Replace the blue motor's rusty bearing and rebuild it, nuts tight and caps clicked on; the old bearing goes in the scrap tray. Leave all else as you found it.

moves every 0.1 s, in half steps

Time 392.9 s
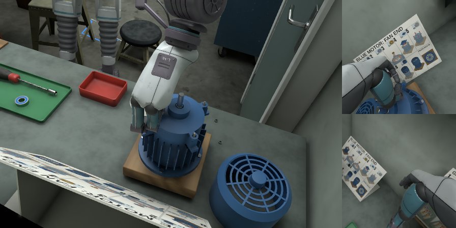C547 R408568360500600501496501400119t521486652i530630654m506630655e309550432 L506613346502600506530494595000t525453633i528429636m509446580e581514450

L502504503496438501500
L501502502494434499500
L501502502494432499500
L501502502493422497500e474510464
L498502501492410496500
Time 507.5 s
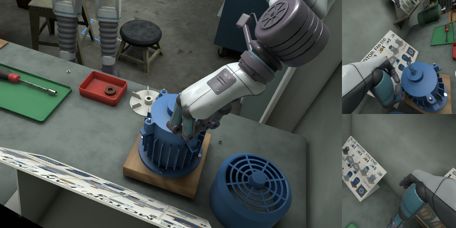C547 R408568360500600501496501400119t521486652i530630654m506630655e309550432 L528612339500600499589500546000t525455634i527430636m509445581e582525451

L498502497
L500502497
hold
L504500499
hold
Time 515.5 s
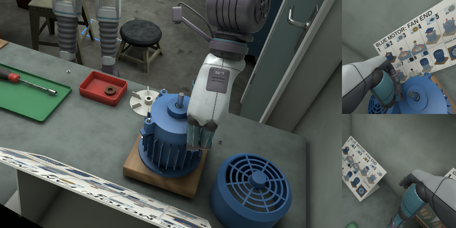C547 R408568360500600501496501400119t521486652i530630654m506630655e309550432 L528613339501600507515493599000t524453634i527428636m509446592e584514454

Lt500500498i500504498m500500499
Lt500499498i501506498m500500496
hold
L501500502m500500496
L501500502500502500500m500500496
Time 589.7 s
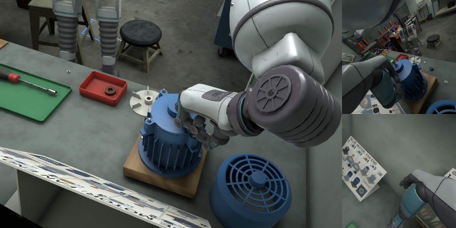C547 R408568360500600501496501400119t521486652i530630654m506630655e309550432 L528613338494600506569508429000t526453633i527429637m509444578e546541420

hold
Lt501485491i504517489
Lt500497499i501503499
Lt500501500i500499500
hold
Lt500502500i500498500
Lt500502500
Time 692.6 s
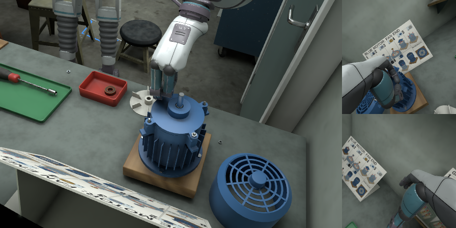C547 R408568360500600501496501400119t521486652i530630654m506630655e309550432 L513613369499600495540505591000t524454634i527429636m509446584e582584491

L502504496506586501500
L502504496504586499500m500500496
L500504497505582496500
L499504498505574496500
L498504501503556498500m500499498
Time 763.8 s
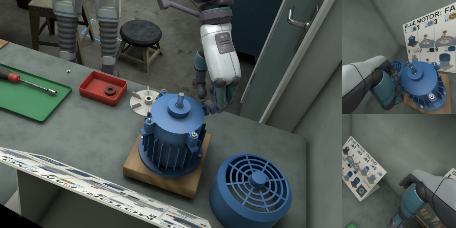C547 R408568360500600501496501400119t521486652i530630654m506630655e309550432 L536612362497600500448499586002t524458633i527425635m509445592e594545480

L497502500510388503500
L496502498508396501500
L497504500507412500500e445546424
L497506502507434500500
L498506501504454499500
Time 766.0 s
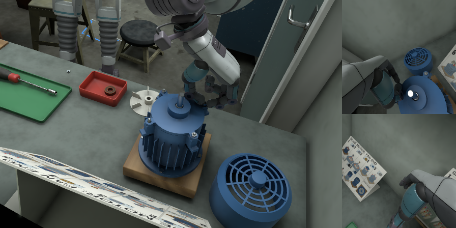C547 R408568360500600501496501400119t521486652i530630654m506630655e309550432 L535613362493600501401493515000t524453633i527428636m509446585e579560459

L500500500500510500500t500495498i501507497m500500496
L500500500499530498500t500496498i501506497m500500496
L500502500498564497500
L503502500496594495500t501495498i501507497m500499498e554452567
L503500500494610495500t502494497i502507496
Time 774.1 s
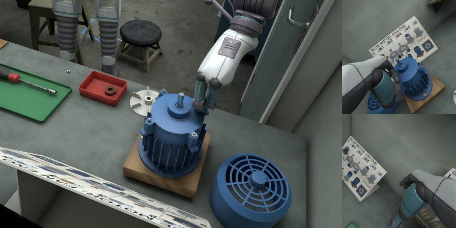C547 R408568360500600501496501400119t521486652i530630654m506630655e309551432 L536613362497600494548507587000t524453632i527428636m509444578e599537487

L503500498498548504500
L503500498498540501500
L502500499498524501500
L502500499501510502500
hold
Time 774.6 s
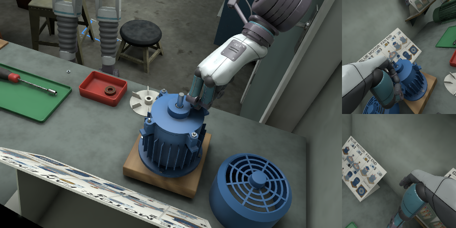C547 R408568360500600501496501400119t521486652i530630654m506630655e309551432 L536613362494600494571509569000t524453633i527428636m509444578e597540484

hold
Lt501494498i502508496
Lt500498499i500503498
Lt500501500i500499500
hold
Li500499500
Lt500502500i500498500
Lt500502500i500497500
Lt500502500
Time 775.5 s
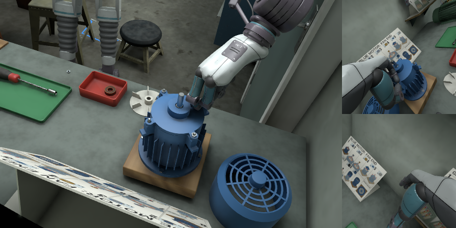C547 R408568360500600501496501400119t521486652i530630654m506630655e309551432 L536613362494600494571508569000t524456633i527426636m509444578e597540484

Li499497500
L500502500500494500500
L500502500499486498500
L498498501500472497500
L498496501503458498500i500499501
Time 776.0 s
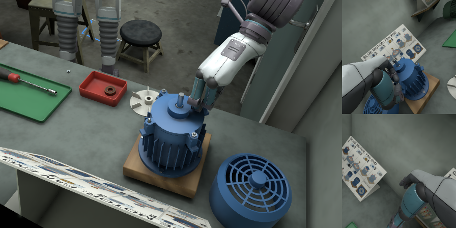C547 R408568360500600501496501400119t521486652i530630654m506630655e309551432 L536613362495600494560507580002t524456633i526424636m509444578e598539486

L500494503502450499500i500501500m500501504
L498494501502448499500t500501501m500502508
L498496501502446499500m500502509
L500498500503444498500m500501509
L500498500503444498500i500501500m500500506
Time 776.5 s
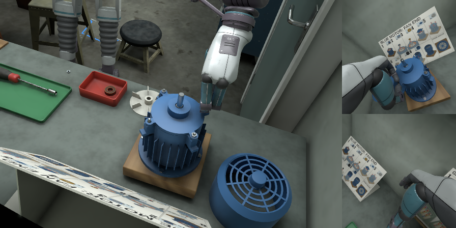C547 R408568360500600501496501400119t521486652i530630654m506630655e309551432 L536612362498600496514504599001t524457633i526425636m509446589e599537488

L499498498502442496500m500499504
L499500498505428496500m500499502
L497500500507412500500e475534444
L497500500508400501500
L499500498510390500500
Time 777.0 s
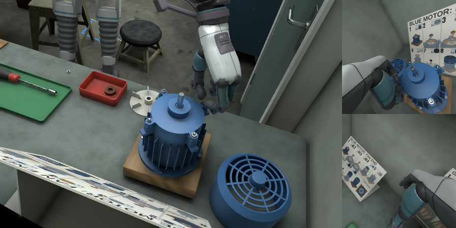C547 R408568360500600501496501400119t521486652i530630654m506630655e309550432 L536612362497600500440498580001t524457634i527426636m509445592e594545477

L497504500510392500500e443554408
L496504501508404501500
L497504500506422501500
L497508502506444501500
L497506502504466499500
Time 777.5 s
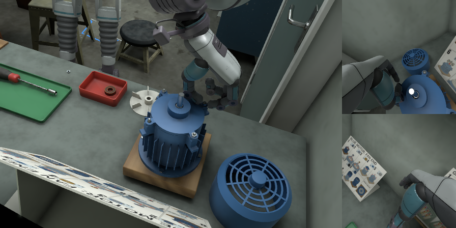C547 R408568360500600501496501400119t521486652i530630654m506630655e309550432 L535613362492600500402492519001t524457634i527426636m509445592e582556460

L500502503503484498500
L498502501503496498500
hold
hold
Lt500497500i501504500
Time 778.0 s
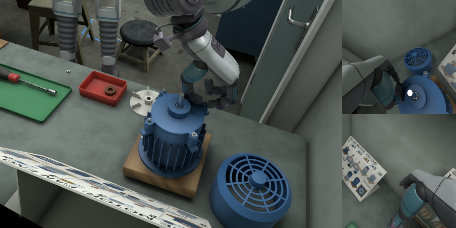C547 R408568360500600501496501400119t521486652i530630654m506630655e309550432 L535613362493600501401493515001t524457634i527426636m509445592e580558458

Lt500495500i501505500
Li501505500
L500500500t500496500i500500499
Lt500500499i500503498
Lt500498498i500505497m500500498
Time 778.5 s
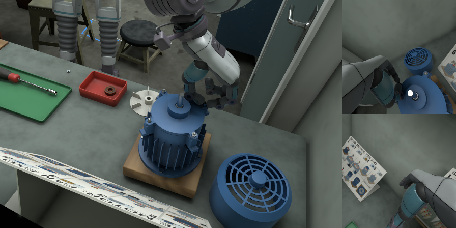C547 R408568360500600501496501400119t521486652i530630654m506630655e309550432 L535613362493600501401493515000t524453633i527428636m509445592e580558458

Lm500500496
Li501506498
L500500500500504500500t500496498m500500496
L498500501500510500500i501506497m500500496
L500502500499530498500t500495498i501506497m500500496e518480519
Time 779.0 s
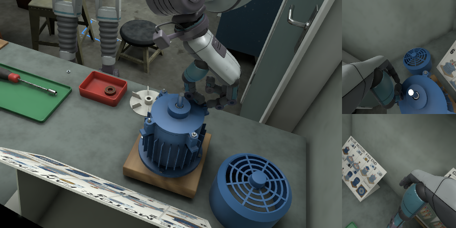C547 R408568360500600501496501400119t521486652i530630654m506630655e309550432 L535613362494600502402493521000t524454633i527429636m509445586e580557459

L500502500498566497500t501495497i502507496m500500496
L500502500496594495500t501494497m500500496
L501502502494610495500t502493497i502508496
L503500500492614496500m500499497e555444591
L503502500492608499500t502492497i501509496
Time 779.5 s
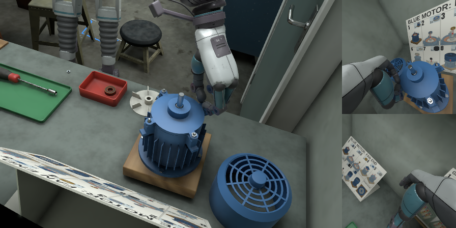C547 R408568360500600501496501400119t521486652i530630654m506630655e309550432 L536613362501600501457500590000t524454633i528429636m509445581e592546475

L503502500491598501500
L503502500492582503500
L503502500492566503500e517468534
L503502500495560504500
L503502500495558504500
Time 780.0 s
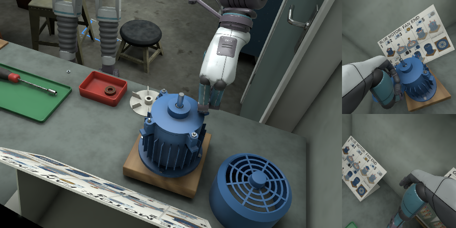C547 R408568360500600501496501400119t521486652i530630654m506630655e309551432 L536613362499600495525505597000t524454633i528429636m509444580e598537487

L503502500495556504500
L504502499497552502500i501509495m500500499
L504502499500552503500
L503502498500548503500
L502502499500540503500
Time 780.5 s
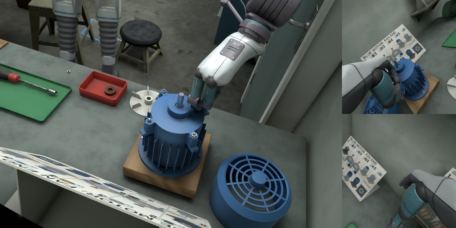C547 R408568360500600501496501400119t521486652i530630654m506630655e309550432 L536613362495600494566508575000t524454633i527429636m509444579e598538485

L502502499498524501500
hold
L503502500500502500500
hold
hold
Lt501494497i502508495
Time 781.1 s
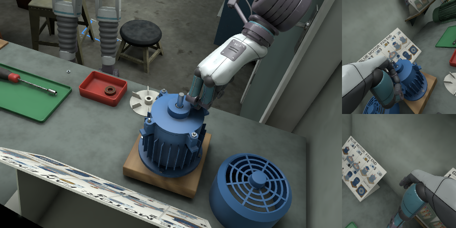C547 R408568360500600501496501400119t521486652i530630654m506630655e309550432 L536613362494600494571508570000t525454633i527429636m509444579e597539484

Lt500497499i500503498
Lt500501500i499500500
Li500499500
L502502499t500502500i500499500
Lt500502500i500498500
Lt500503500i500497500
Li499496500
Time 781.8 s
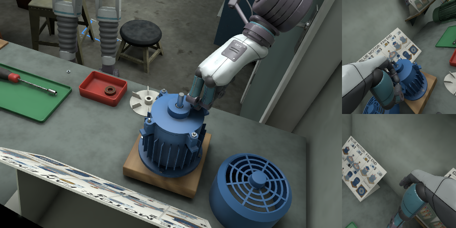C547 R408568360500600501496501400119t521486652i530630654m506630655e309550432 L536613361494600494571508570001t524457633i527427636m509444579e597539484

hold
Li499497501
hold
L497500500500494500500i500498501e502490499
L497500500502488499500
L498500501502474499500
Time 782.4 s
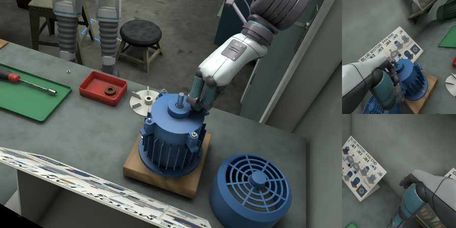C547 R408568360500600501496501400119t521486652i530630654m506630655e309551432 L536613361495600494566508574003t524458633i527425636m509444579e598538485

L501498502502458499500
L501496502502450499500
L498494501503448498500m500500501
L498496501502446496500i500501499m500501506
L499498498502442496500i500502499m500500507
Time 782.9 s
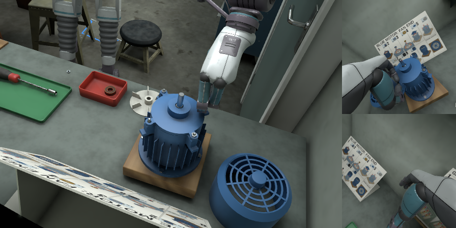C547 R408568360500600501496501400119t521486652i530630654m506630655e309551432 L536612362498600495525505597003t524458633i526424636m509445583e599536487

L500500500503442498500m500500507
L500500500503442498500m500500507
L500500500503428498500m500501506
L497500500507412500500m500501505
L497500500508400501500
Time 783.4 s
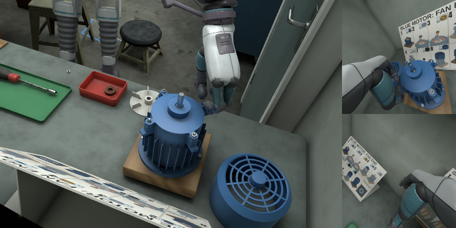C547 R408568360500600501496501400119t521486652i530630654m506630655e309551432 L536612362498600499457500590002t524458633i526425636m509446592e596541481

L496500498510390500500
L496502498508390501500
L497504500507404500500e446542418
L498506501507422500500
L498504501504444499500
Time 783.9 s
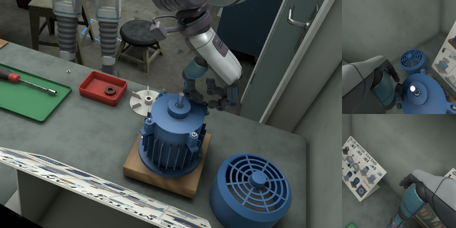C547 R408568360500600501496501400119t521486652i530630654m506630655e309550432 L535613362493600500404493526001t524458633i527425636m509446593e584553461

L500506503504466499500
L501504502503484498500
L498502501
hold
hold
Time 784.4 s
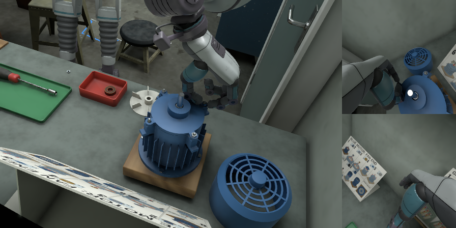C547 R408568360500600501496501400119t521486652i530630654m506630655e309550432 L535614362493600501401493515001t524458633i527425636m509446593e580556458

Lt500497500i501504500
Lt500496500i501506500
Lt500496500
Lt500496500i500501499
Lt500497500
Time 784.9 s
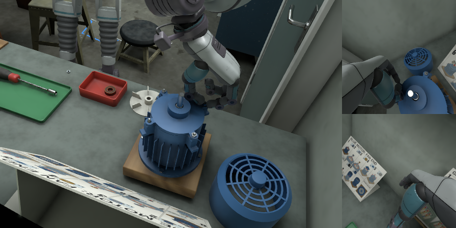C547 R408568360500600501496501400119t521486652i530630654m506630655e309550432 L535613362493600501401493515000t524454633i527428636m509446593e580556458

Lt501493496i502509495m500500499
Lt502485490i504519489m500500496
Lt504477484i506527482
Lm500500496
Lt504475484m500500496
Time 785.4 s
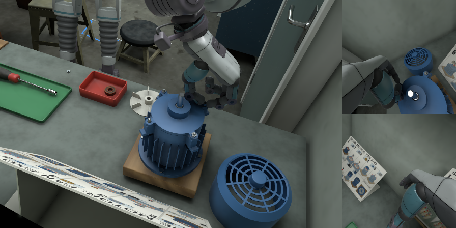C547 R408568360500600501496501400119t521486652i530630654m506630655e309550432 L535613362493600501401493515000t525454633i527429636m509446588e580556458

Lm500500496
Lm500500496
L499502498500504500500
L499502498500510500500m500500496
L500502500500528500500
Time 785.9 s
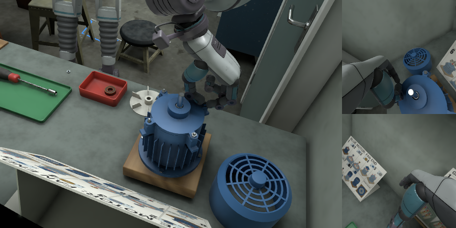C547 R408568360500600501496501400119t521486652i530630654m506630655e309550432 L535613362494600502402494521000t524453633i527429636m509446582e581555458

L500502500499562498500m500500496
L500502500496588495500e547458562
L500502500494594495500m500499498
L503502500495592496500
L503502500493592497500
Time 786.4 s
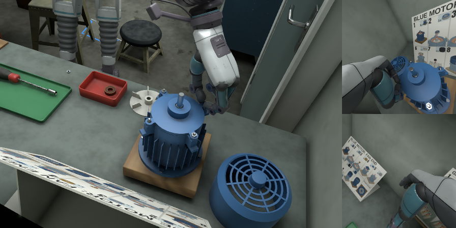C547 R408568360500600501496501400119t521486652i530630654m506630655e309550432 L536613362500600501447499585000t524454633i527429636m509445579e591546473

L503502500492590499500
L503502500493588500500
L503504500494582502500e522458544
L503504500494570502500
L503504500495560504500
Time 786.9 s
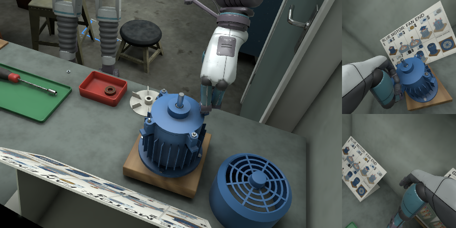C547 R408568360500600501496501400119t521486652i530630654m506630655e309550432 L536613362500600495518505598000t524453633i527429636m509445579e598537486

L503504500497556502500
L503504500497554502500
L503504500497552502500
L503504500497550502500
L502502499498544501500
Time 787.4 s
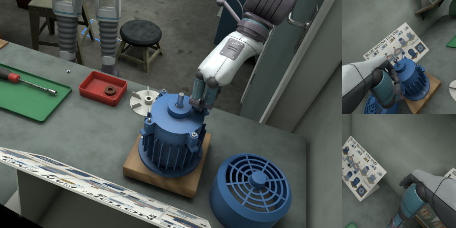C547 R408568360500600501496501400119t521486652i530630654m506630655e309550432 L536613362495600494562508578000t524453633i527429637m509445579e598536486

L502502499498536501500
L502502499498522501500
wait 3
Lt502487493i503515492
Lt500499500i500501500
Lt500501500i500499500
hold
Lt500502500i500498500
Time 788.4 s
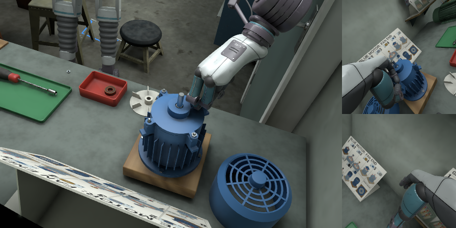C547 R408568360500600501496501400119t521486652i530630654m506630655e309550432 L536613361494600494571509570000t524454633i527428636m509445579e597538484

Lt500502500i500498500
Lt500503500i499495500
hold
Li499495501
hold
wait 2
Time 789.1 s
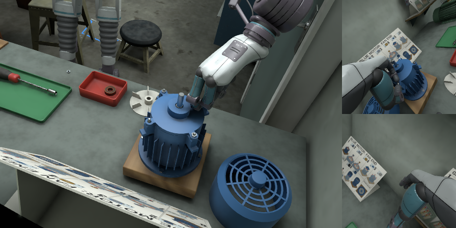C547 R408568360500600501496501400119t521486652i530630654m506630655e309550432 L536614362494600494571509570002t524457633i526424636m509445579e597538484

L497502500502496499500
L497502500502490499500
L497500500502478499500
L498498501503464498500
L500496500503454498500
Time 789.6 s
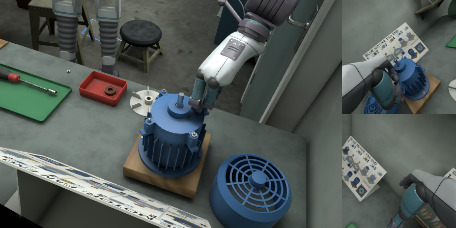C547 R408568360500600501496501400119t521486652i530630654m506630655e309550432 L536613362496600495555507583003t524457633i526423637m509445579e598537486

L498496501500450497500
L498496501500448497500i500501500m500500502
L500498503502444499500i500502499m500501507
L500500500503442498500i500503499m500500507
L499500498503442498500m500500507
